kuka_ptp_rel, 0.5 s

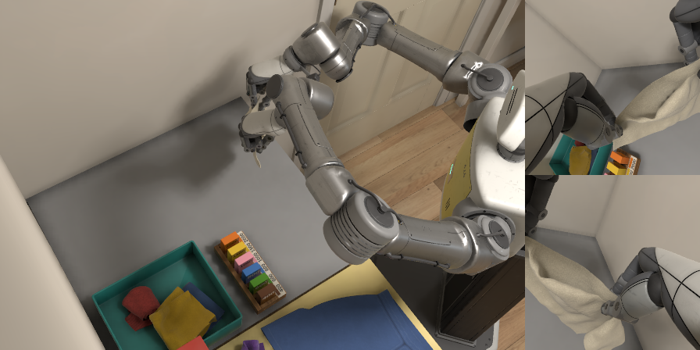R joints 72 44 -44 118 56 -88 69, 654 -42 248, 7 22 -97, 97 22 11, 0, tips 17 41 135, 18 57 136, 7 49 68, -11 47 60. L joints 123 56 -99 96 -90 75 -110, 617 109 283, -3 9 -100, -99 -12 2, 0, tips 18 -45 133, 18 -59 134, 7 -49 67, -11 -46 60. Torso joints 577. Base. Camera 452 919 1504, 9 -52 -85, -96 -26 6

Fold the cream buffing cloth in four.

R: PTP_REL {A1 -5.93, A2 -2.82, A3 0.79, A4 4.29, A5 -12.44, A6 1.78, A7 14.45}
L: PTP_REL {A1 3.85, A2 -4.91, A3 -3.11, A4 -7.39, A5 2.62, A6 8.40, A7 0.39}
SET_torso({t1 -0.8})
